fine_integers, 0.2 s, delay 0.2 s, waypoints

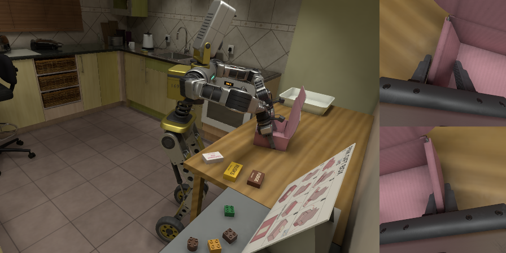R 488 -135 22, 48 -2 -88, -3 -100 0, 9. L 498 95 34, 50 14 -85, 6 -99 -13, 46. Base. Camera 352 -1273 611, -24 87 -44, 95 29 7
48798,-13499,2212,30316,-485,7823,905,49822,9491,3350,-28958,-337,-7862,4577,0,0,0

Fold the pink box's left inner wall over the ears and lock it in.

48908,-13504,2212,30257,-339,8136,0,49667,10086,2583,-29287,-244,-7843,3405,-11,-3,-1
